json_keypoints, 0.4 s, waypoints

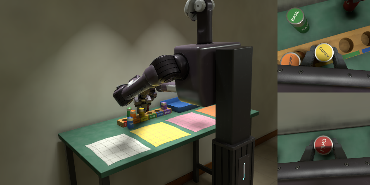R 749 -126 875, 50 -1 -87, -1 -100 0, 39. L 622 2 883, 47 -18 -86, -35 -94 0, 39. Base. Camera -772 928 1412, 81 -53 -23, -56 -83 -6
{"right": {"points": [689.8, -125.0, 979.0, 749.7, -96.2, 874.8, 749.1, -155.2, 875.0]}, "left": {"points": [565.7, 23.4, 986.8, 612.3, -25.2, 883.2, 632.6, 30.1, 883.1]}, "base": [0.0, 0.0, 0.000]}

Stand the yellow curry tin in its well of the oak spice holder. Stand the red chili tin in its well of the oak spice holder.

{"right": {"points": [690.1, -124.7, 979.3, 749.4, -99.1, 874.8, 749.0, -152.3, 875.0]}, "left": {"points": [565.3, 23.3, 986.8, 609.7, -31.4, 883.2, 634.6, 36.1, 883.2]}, "base": [0.1, 0.4, 0.000]}
